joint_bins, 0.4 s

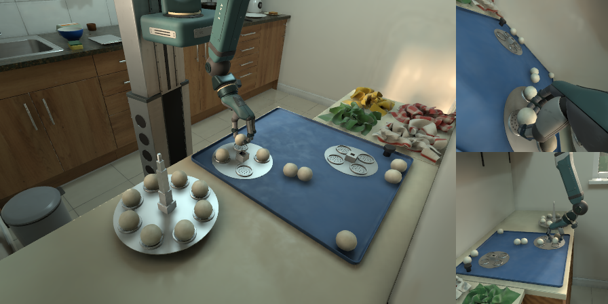R joints 25 62 139 -63 -9, 387 -140 46, 5 -13 -99, 95 -30 9, 33, tips 15 22 124, 21 70 125, 4 69 125. Torso joints 827. Base. Camera 701 -770 494, -40 70 -59, 85 52 3

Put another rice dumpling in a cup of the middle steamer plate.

128 135 124 126 128 48 128 128 128 128 128 128 128 128 128 128 128 128 128
